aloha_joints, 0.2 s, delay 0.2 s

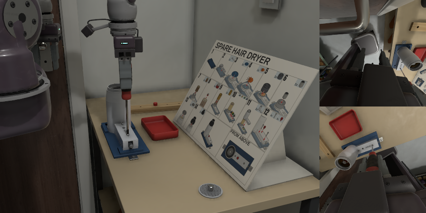R joints -30 19 24 106 -1 32 58, 368 -12 195, 0 -1 -100, -45 -89 1, 30. L joints 22 -6 34 134 -1 19 38, 251 268 202, 0 0 -100, 86 -51 0, 43. Torso joints 745. Base. Camera -19 -718 429, 54 77 -35, 82 -57 0
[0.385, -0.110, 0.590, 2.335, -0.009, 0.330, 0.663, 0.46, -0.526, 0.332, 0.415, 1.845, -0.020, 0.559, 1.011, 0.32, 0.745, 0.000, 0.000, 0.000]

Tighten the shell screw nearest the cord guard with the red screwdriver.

[0.385, -0.109, 0.590, 2.334, -0.009, 0.331, 0.663, 0.46, -0.516, 0.336, 0.424, 1.835, 0.010, 0.555, 1.938, 0.00, 0.745, 0.000, 0.000, 0.001]
